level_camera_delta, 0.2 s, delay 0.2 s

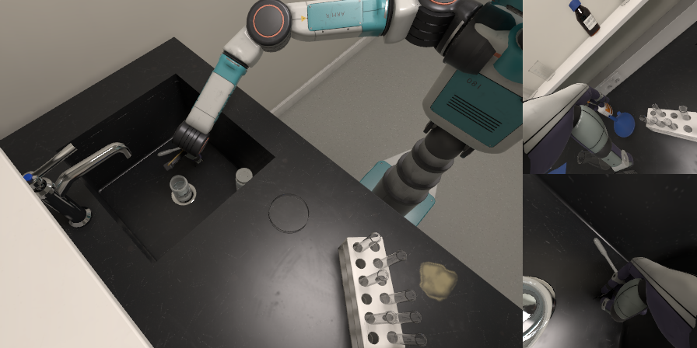R -182 877 522, 24 97 -5, -56 18 81, 0, tips 15 38 121, 24 56 121, 6 49 122, -8 31 74, -17 31 66. L 285 396 1, 0 100 0, 70 0 71, 93, tips 15 10 122, 21 -103 119, 4 -105 123, -13 -106 119, -28 -102 98. Camera 898, 2 88 47, 100 -2 0

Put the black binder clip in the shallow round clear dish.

R500471500t501506498i499497499m500498499r500498494l501499496 L500500500
